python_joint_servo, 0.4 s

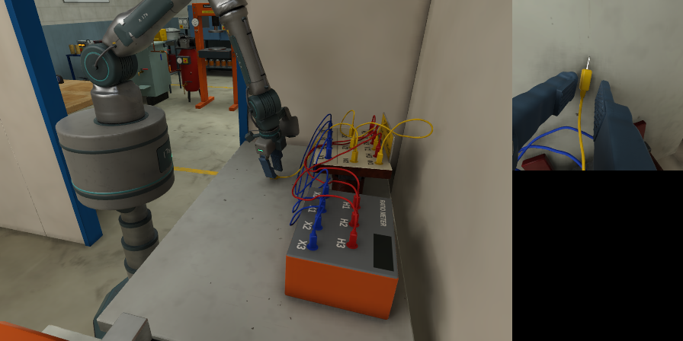R joints 15 48 112 52 21 -29, 551 -65 40, 17 25 -95, 55 78 30, 27. Torso joints 310. Base. Camera 503 -1032 532, -2 89 -46, 100 1 -2
arm.servo_j([0.259, 0.839, 1.957, 0.899, 0.370, -0.498])
arm.gripper.move(0.027)
torso.move(0.310)
base.move(0.000, 0.000, 0.000)

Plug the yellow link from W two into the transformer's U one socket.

arm.servo_j([0.264, 0.898, 1.929, 0.936, 0.366, -0.583])
